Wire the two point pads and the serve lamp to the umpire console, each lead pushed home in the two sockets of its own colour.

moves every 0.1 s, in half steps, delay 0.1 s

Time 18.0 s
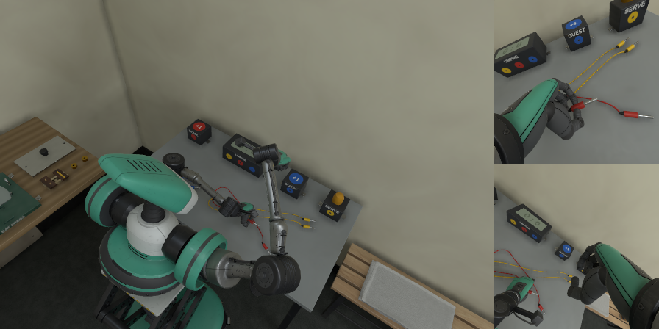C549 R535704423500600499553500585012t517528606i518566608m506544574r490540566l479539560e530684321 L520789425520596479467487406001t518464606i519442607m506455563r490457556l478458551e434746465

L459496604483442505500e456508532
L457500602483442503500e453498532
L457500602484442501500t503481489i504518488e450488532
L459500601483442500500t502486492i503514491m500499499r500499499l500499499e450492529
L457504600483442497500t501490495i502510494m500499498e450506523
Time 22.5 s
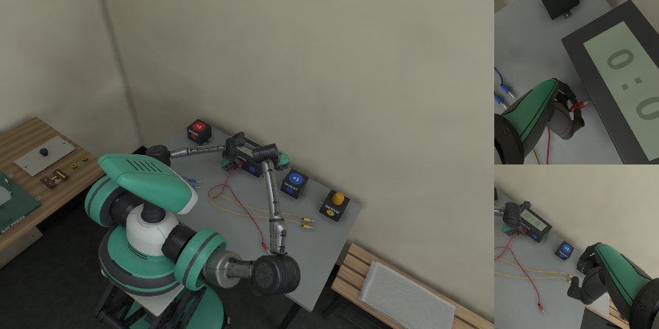C549 R535704422500600499553500585012t517528606i518566608m506544574r490540566l479539560e530684322 L507797504553585493573450452002t518465605i519442608m506454562r490456555l477458551e419749473

L507500513t502487493i503514491
L508500511t502485492i503515490
L508500511t503483490i504517488
L508498514t503481489i504519487
L510498516t504480488i505520486
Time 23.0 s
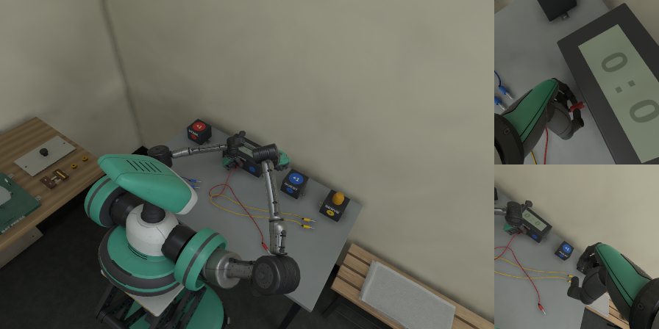C549 R534704422500600499553500585012t517528606i518566608m506544574r490540566l479539560e530684322 L508797506553585493573451452001t517464605i518442607m506454562r490457556l478458551e421749472

L511500517t504480489
L512500519t504480488
L511498517
L510498516
L510498516
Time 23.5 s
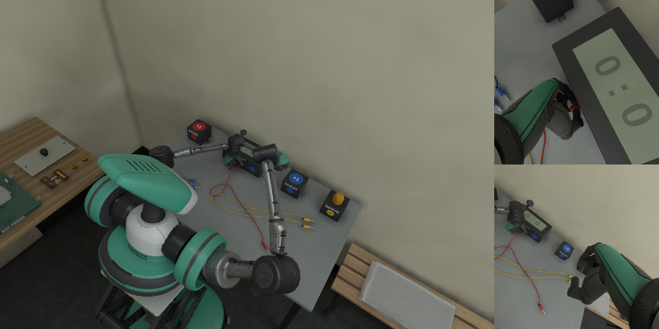C549 R535704422500600499553500585012t517528606i518566608m506544574r490540566l479539560e530684322 L510797508553585493573451453001t516464605i518442607m506454562r490457556l478458551e424748471

L511498517
hold
L501502501
hold
hold
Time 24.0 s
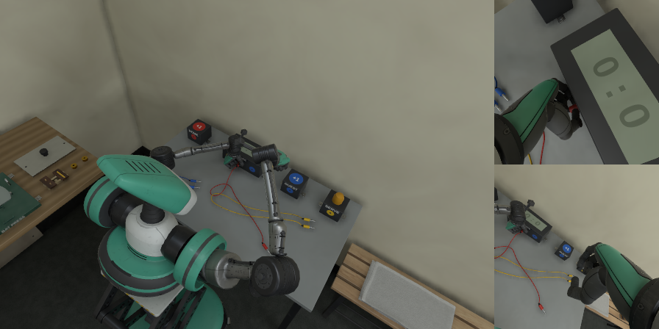C549 R534704422500600499553500585012t517528606i518566608m506544574r490540566l479539560e530684322 L510797508553584494573450453001t516464605i518442607m506454562r490457556l478458551e423748471

L501500504
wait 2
L501498501
L500498500
L497498497
L496498496
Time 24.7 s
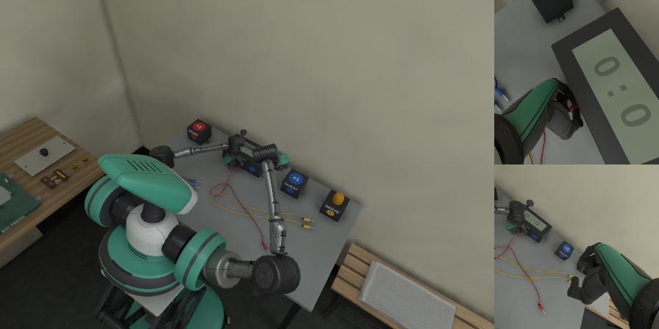C549 R535704423500600499553501585012t517528606i518566608m506544574r490540566l479539560e530684322 L510797508553584493573450452001t516464605i518442607m506454562r490457556l478458551e423748472

Lt503482489i504518488r500500499
Lt503481488i504519487
Lt503480487
Li504520486
hold
Lt501489494i502511494
L500498500t499500500i500501500
L499498499t500501500i499499500
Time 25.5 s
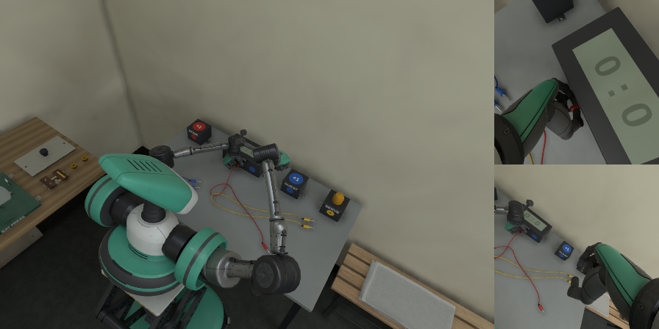C549 R535704423500600499553501585012t517528606i518566608m506544574r490540566l479539560e530684322 L509797508553585493573450452001t517464605i520442608m506454562r490457555l478458551e423748472

L497498497t500502500i499499500
L493494496t500502499i499499499
L489486497t500503500i500498499
L479476490t500507501i499493499m500501504r500502504l500501503
L466466482t500505501i499494500m500501506
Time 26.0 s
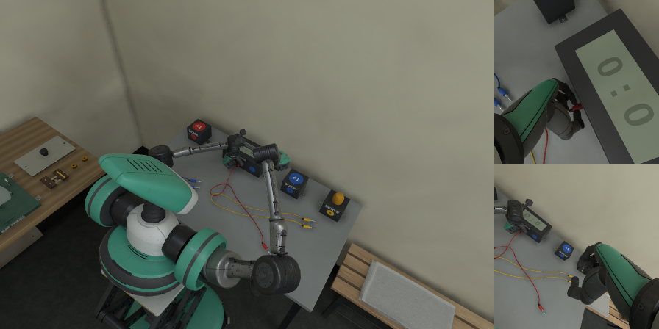C549 R535704423500600499553501585012t517528606i518566608m506544574r490540566l479539560e530684322 L508795507553584493573450452006t517468605i518439607m506454563r490457556l478458551e420748473

L452460468r500502507l501502506
L444456454m500500506r500500504l500501504
L439458439m500501505r500500504l500500503e433500520
L438462432m500501505l500500502e437500516
L438466430r500500502e443500513
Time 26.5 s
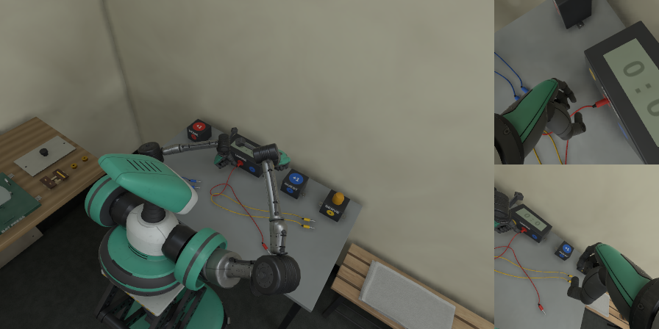C549 R535704423500600499553501585012t517528606i518566608m506544574r490540566l479539560e530684322 L495785497553584494572450452013t517472606i517434608m506456572r490459563l478460557e405749478

L438468430r500500502
L442470434l501500501e453494509
L450472443r500501501e459474509
L460478453r500501501l501500501e464464509
L472484466e474470505
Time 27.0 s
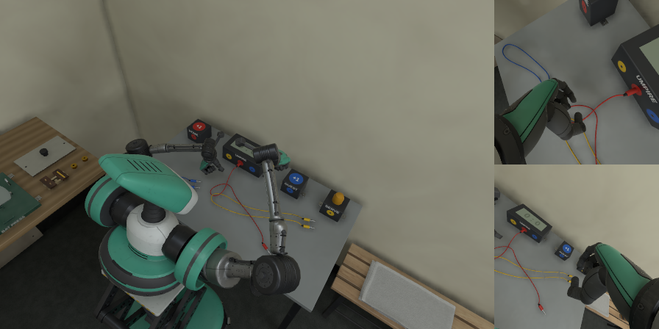C549 R535704423500600499553501585012t517528606i518566608m506544574r490540566l479539560e530684322 L481778481554584494572450452012t517472606i517434608m506457574r490459566l479461559e394745480

L483492480e486482503
hold
L497500497
hold
hold
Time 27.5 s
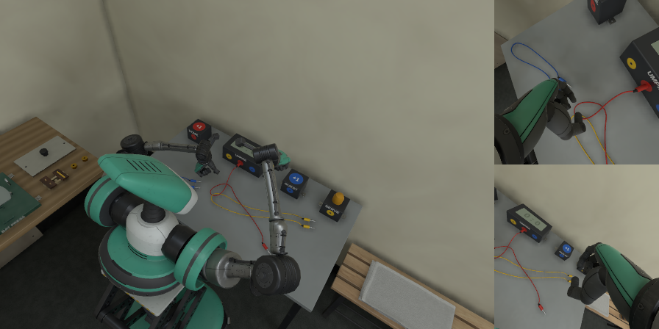C549 R535704423500600499553501585012t517528606i518566608m506544574r490540566l479539560e530684322 L478776477553584493573450452012t517472606i517434608m506457574r490460566l479461559e392743481

B500499500
B502491498
B505477495
B507464492
B507462492
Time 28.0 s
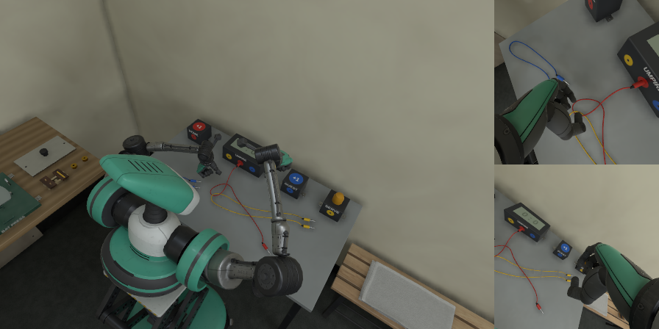C549 R541704419501600499554500584012t517528606i518566608m506544574r490540566l479539560e537684318 L485776474554584492572450452012t517472606i517434608m506457574r490460566l479461559e400743478

B505472494
hold
hold
hold
hold
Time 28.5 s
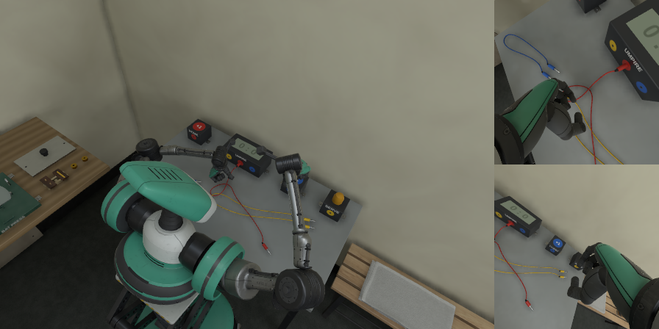C549 R548704415501600499555500583012t517528606i518566608m506544574r490540566l479539560e543684314 L493776471553584492571450451012t517472606i517434608m506457574r490460566l479461559e408743476

L507500496500502500500
hold
hold
hold
hold
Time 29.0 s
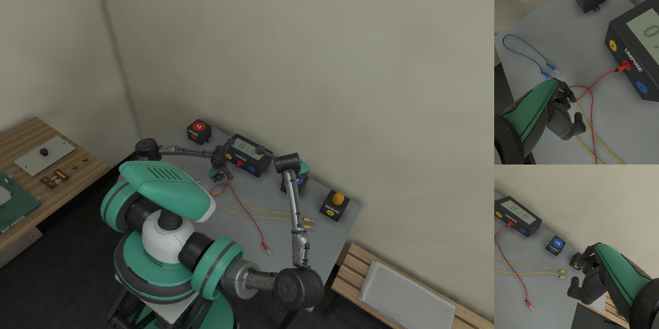C549 R550704415500600499555501583012t517528606i518566608m506544574r490540566l479539560e543684314 L494776470553584491571450450012t517472606i517434608m506457574r490460566l479461559e408743476

hold
L511502486501510501500
L520504472504522504500
L531506452507536507500e537478500
L539506438509546508500e547468498
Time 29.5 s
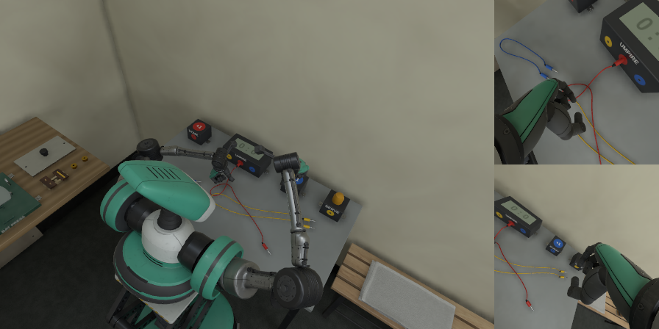C549 R550704415500600499555501583012t517528606i518566608m506544574r490540566l479539560e543684314 L498777465549586487565453440012t517472606i517434608m506457574r490460566l479461559e412742476

L549508425511556508500e557474494
L555510416514562508500
L556510412516564507500
L556510412517564506500
L556512412517564503500
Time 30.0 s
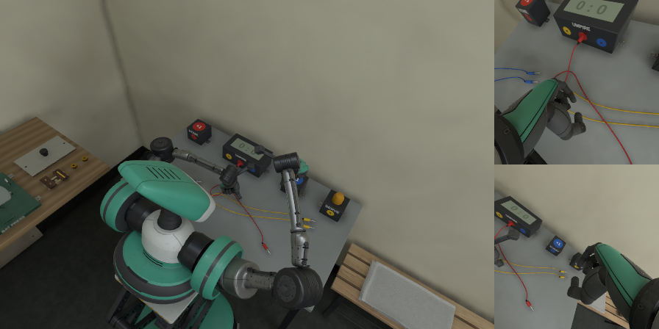C549 R550704415500600499555501583012t517528606i518566608m506544574r490540566l479539560e543684314 L511780444533591476528466410012t517472606i517434608m506457574r490460566l479461559e428738472

L558512411517564500500e565486474
L556510409516564499500e562484471
L555510411517564497500e559486469
L556510412517564494500e554492466
L555512411516564493500e549500467
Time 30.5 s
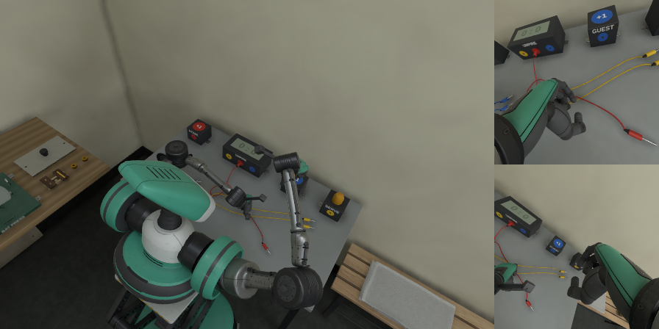C549 R550704415500600499555501583012t517528606i518566608m506544574r490540566l479539560e543684314 L524783422519595476474481405012t517472606i517434608m506457574r490460566l479461559e444735465

L555516411514564491500e544512467
L552524414513564490500e539522469
L549538422511564486500e525548474
L541556433510562484500e510580479
L527564453507550487500e493596484
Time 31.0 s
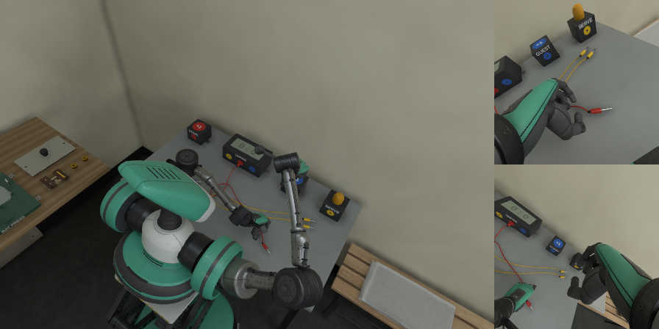C549 R550704415500600499555501583012t517528606i518566608m506544574r490540566l479539560e543684314 L537791402514597478427495432012t517472606i517434608m506457574r490460566l479461559e453743457

L515558476504536490500e482586490
L506544491501518493500e482558496
L500528500500506497500
L499514501
hold
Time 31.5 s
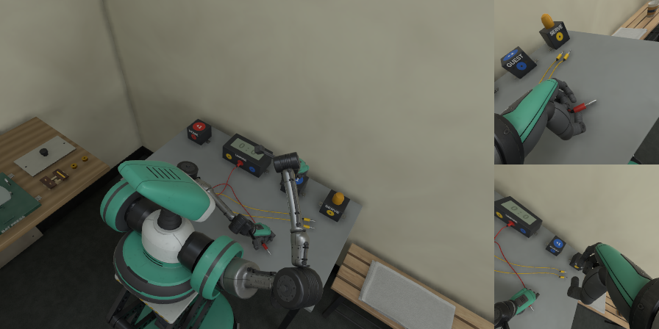C549 R550704415500600499555500583012t517528606i518566608m506544574r490540566l479539560e543684314 L539801398514597479416500446012t517472606i517434608m506457574r490460566l479461559e450755456

hold
hold
L500508503t500499500
L501516504t501495499i501504499m500500499r500500499l500500499
L503524506t500498500i500502500m500500501r499500500l500500501
L503524503t500497499i500503499m499500500l500501500
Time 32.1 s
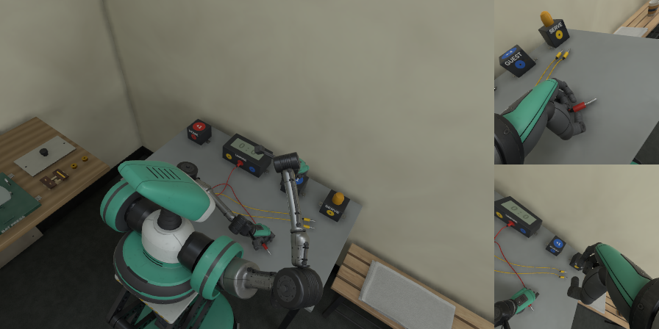C549 R550704415500600499555501583012t517528606i518566608m506544574r490540566l479539560e543684314 L539804399514597478416500445009t517470606i518435607m506457573r490460566l479461559e450757455

L501520501t501491496i501508496m500500498r500500498l500500499
L500512500499500499500t500498501i500504501m500500501r501500500l500501500
Lt500499502i500503502m500500501l500500501
Lt500499500i500503500m500500501l501500500
L499506499t501489495i502510494m500500497r500500498l501499498
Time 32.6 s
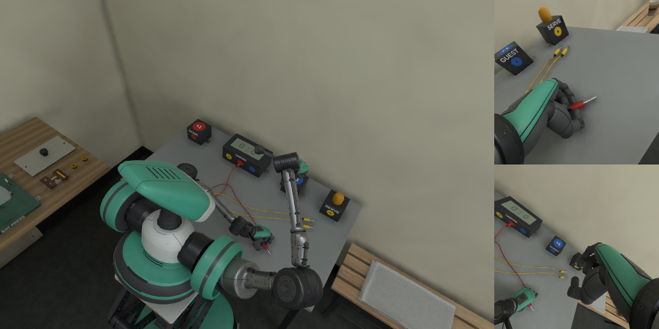C549 R550704415500600499555500583012t517528606i518566608m506544574r490540566l479539560e543684314 L540806399515596478416500445002t518466606i518440607m506457574r491460566l479461559e449758455

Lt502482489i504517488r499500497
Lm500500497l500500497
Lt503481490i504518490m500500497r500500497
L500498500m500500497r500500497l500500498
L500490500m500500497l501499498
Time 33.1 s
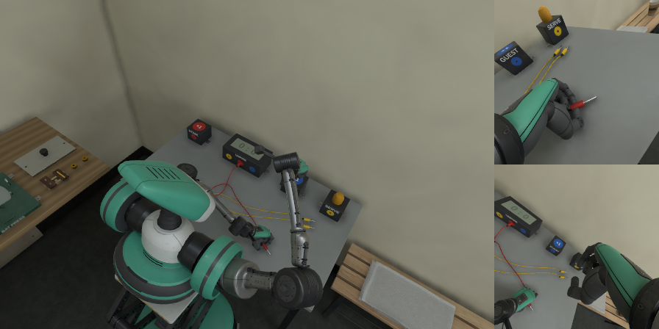C549 R550704415500600499555501583012t517528606i518566608m506544574r490540566l479539560e543684314 L539807399515596478416500445000t518464604i519441606m506457569r490460562l479461556e449758455

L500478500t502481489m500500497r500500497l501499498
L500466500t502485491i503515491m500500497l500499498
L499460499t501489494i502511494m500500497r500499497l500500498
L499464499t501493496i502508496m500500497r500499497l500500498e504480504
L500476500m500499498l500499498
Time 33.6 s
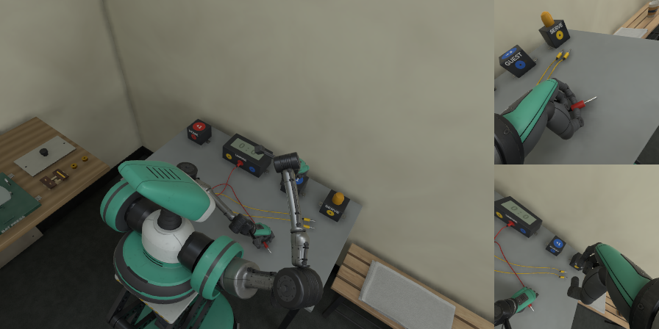C549 R550704415500600499555500583012t517528606i518566608m506544574r490540566l479539560e543684314 L539800399514596478416500445000t518464605i518441607m506457565r490460558l479460553e450755456

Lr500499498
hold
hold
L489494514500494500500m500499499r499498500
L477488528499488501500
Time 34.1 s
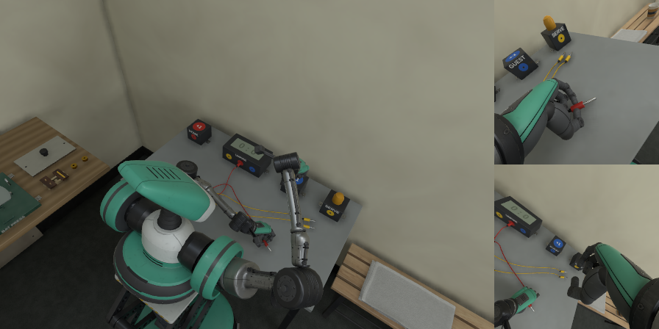C549 R550704415500600499555501583012t517528606i518566608m506544574r490540566l479539560e543684314 L539798399514596478416500445001t518465605i520441607m506456563r490458556l478459551e450755457

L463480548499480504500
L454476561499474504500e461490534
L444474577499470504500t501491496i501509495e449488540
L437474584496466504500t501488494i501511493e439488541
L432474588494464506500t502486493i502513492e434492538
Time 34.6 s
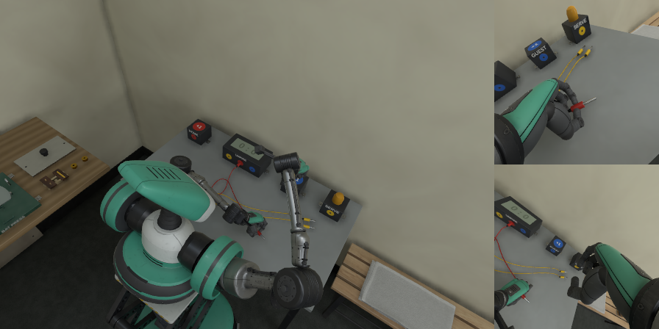C549 R550704415500600499555501583012t517528606i518566608m506544574r490540566l479539560e543684314 L529793414517596479429497429001t518465605i520441607m506455562r490457556l478459551e438753465

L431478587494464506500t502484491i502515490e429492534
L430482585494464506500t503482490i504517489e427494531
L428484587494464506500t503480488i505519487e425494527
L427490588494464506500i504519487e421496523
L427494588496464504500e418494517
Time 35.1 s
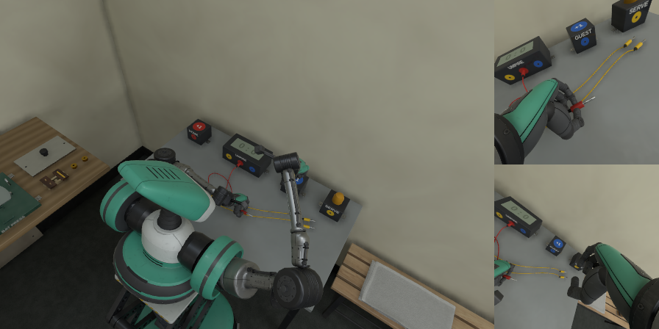C549 R550704415500600499555501583012t517528606i518566608m506544574r490540566l479539560e543684314 L511788435520596480455491411001t518464605i518441607m506455562r490457556l478459551e420751473

L428496587494464503500e417494513
L427498585494464503500e415494509
L427500585494464503500e417492505
L425500587494464503500e417490499
L425500587493464501500t502483489i504518488e417488493
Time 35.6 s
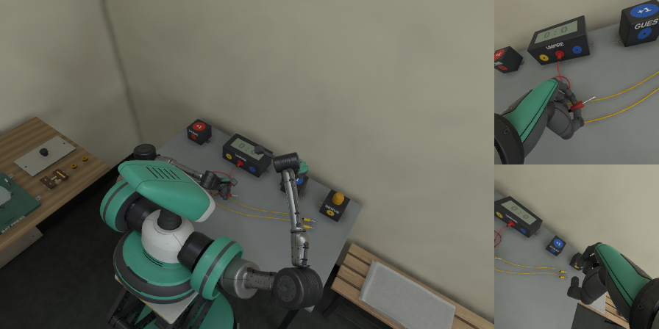C549 R550704415500600499555501583012t517528606i518566608m506544574r490540566l479539560e543684314 L493787457524595482484486402001t518464605i518441607m506455562r490457556l478459551e398749475

L427498585493464501500t501487492i503514491r500499499l500499499e421488489
L427498585493464501500t501491495i502510494m500499499r500499498e426484486
L427500585494464500500t501493496i502509495m500500499r500500499e432484483
L427502585494464500500e433484482
L427500585494464500500t500492496m500500501
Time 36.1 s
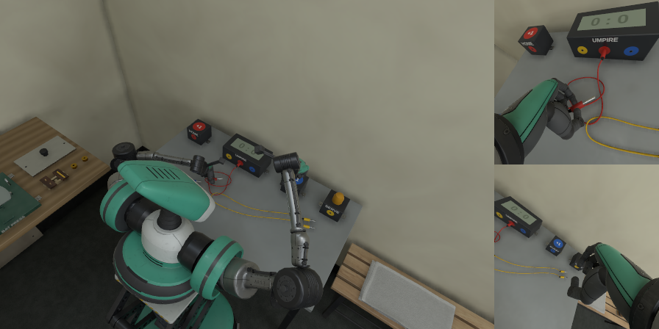C549 R550704415500600499555501583012t517528606i518566608m506544574r490540566l479539560e543684314 L475787478529594485515480403002t518464605i519441607m506454561r490457555l478458550e378746471

L427500585494464500500
L427500585496464499500
L427502585496464499500
L427504585494464497500
L430506585494464497500
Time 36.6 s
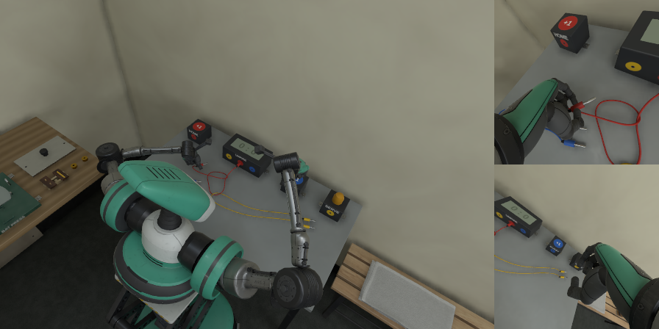C549 R550704415500600499555500583012t517528606i518566608m506544574r490540566l479539560e543684314 L456788500534593490544475414002t518464605i519441607m506454562r490457555l478458550e366743466

L431510587494464497500
L432516585494464497500e487490493
L434522587496464496500
L438528588497464497500t501491496i501510494m500501500r500500501l500501501
L445532586497466497500t501489494i502512492
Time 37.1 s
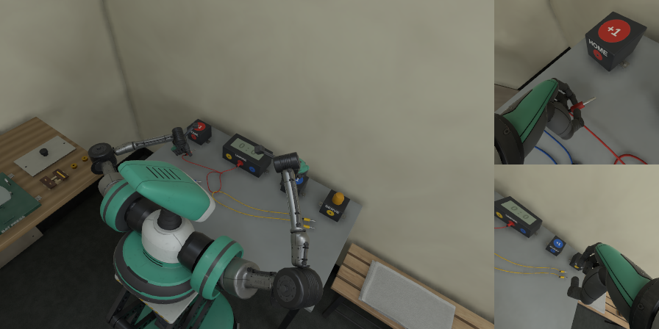C549 R550704415500600499555500583012t517528606i518566608m506544574r490540566l479539560e543684314 L439791522540592497567468433002t518464605i519441607m506454562r490457555l478458550e363742464

L466526576497472497500t502486493i503514491
L486516562500478497500t502484491i504515489l501500500
L504506541t502482490i504517488
L509500523t502480488i504519486
L507498510t502484491i504516489r500500499
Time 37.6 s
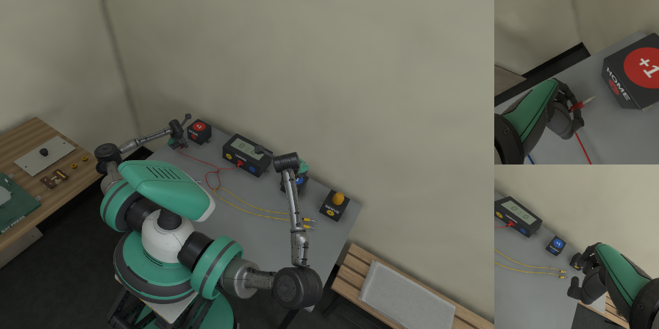C549 R550704415500600499555501583012t517528606i518566608m506544574r490540566l479539560e543684314 L434796538542591503578466447001t518464605i518441607m506455562r490457556l478458551e369744467

L503498503500500500500t501489494i503512492m500499499r500499498l500499499
L501500501t501493497i502509495
Lr500500499
Lt501492496i497509494r500500501
hold
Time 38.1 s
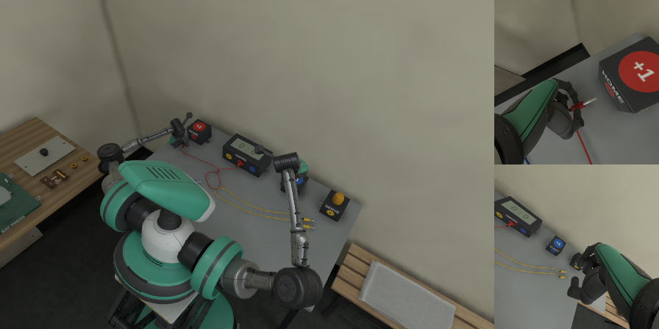C549 R550704415500600499555501583012t517528606i518566608m506544574r490540566l479539560e543684314 L435796539542591503578466447002t518464606i520441607m506454562r490456555l478457550e370745468

hold
hold
Lm500501501l501501501
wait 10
L500498503
L501498507499502501500
